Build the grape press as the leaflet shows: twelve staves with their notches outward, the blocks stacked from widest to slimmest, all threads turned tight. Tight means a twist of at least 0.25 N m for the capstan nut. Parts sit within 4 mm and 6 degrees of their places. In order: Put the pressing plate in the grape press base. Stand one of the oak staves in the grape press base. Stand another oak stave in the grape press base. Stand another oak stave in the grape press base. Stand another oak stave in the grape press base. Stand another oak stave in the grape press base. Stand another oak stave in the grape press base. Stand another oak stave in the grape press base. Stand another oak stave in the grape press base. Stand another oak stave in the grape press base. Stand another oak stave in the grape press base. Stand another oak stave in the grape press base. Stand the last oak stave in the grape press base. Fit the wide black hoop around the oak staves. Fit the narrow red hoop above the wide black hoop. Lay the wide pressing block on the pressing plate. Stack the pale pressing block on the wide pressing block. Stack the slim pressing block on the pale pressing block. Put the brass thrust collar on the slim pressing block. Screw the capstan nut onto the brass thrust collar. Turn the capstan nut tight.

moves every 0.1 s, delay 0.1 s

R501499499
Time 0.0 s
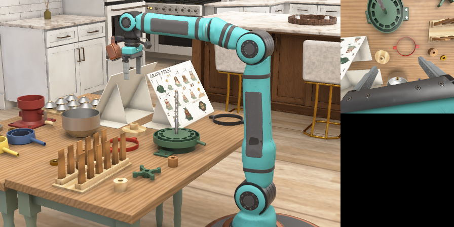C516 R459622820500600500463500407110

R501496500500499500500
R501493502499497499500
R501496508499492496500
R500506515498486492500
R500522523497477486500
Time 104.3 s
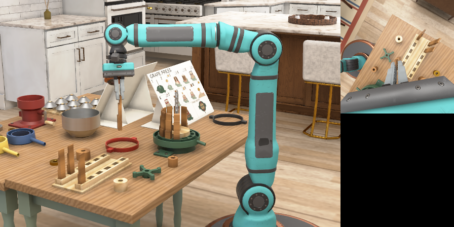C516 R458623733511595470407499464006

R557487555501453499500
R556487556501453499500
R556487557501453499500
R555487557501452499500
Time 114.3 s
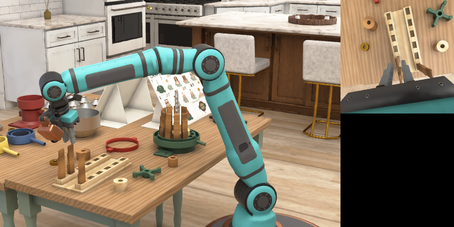C516 R408660714515595529588500452023

R501507503
R501513503500501499500
R501515503
R501513502
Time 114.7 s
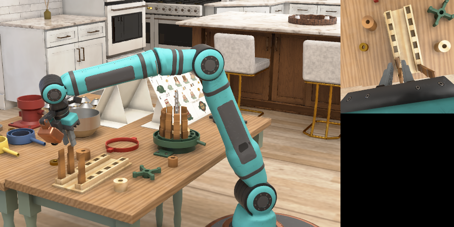C516 R408663715516594529588500452023

R501509501
hold
R501501500500500501477
hold
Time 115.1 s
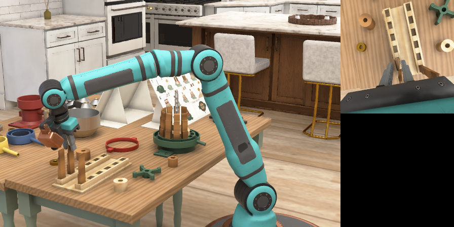C516 R408667715517594529588499452023

hold
hold
R501497501
R501491501
R501482501
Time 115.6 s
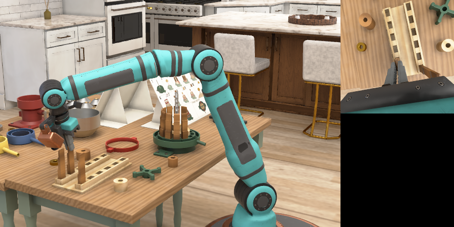C516 R408667715516594529588500452006

R502469500
R503458501
R508448505500505500500
R516445511500511499500
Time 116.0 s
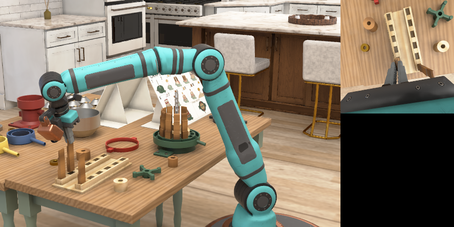C516 R408658715516595528588500452006

R530450521500522499500
R542459529500531500500
R553468537500540500500
R559474540500545500500
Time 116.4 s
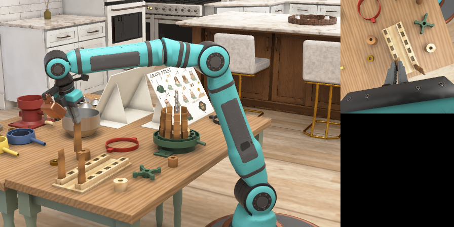C516 R419640723523595523570500429006

R562477542500547499500
R563478542501547499500
R562479541501547499500
R562479541501548500500
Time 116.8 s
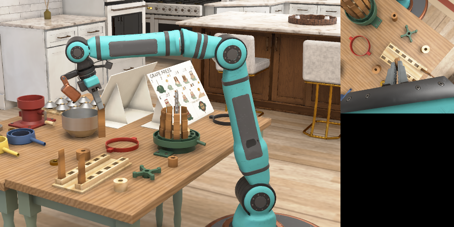C516 R440632738532594506520500402006

R561479542500548500500
R560478542500548500500
R559478542500547499500
R559479542501547499500
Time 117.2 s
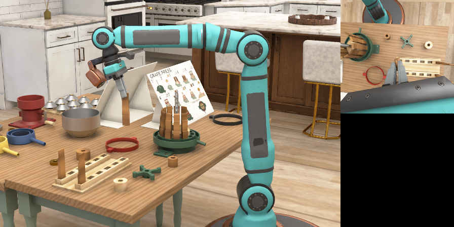C516 R459625751531594489469499405006

R559479543501547499500
R558479543501547500500
R557478543501547500500
R557479543501547500500
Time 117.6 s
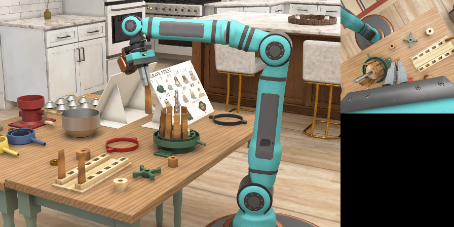C516 R479618766521594473421500438006

R556479543501547499500
R555480543501546499500
R552481542502544499500
R549483540502541499500
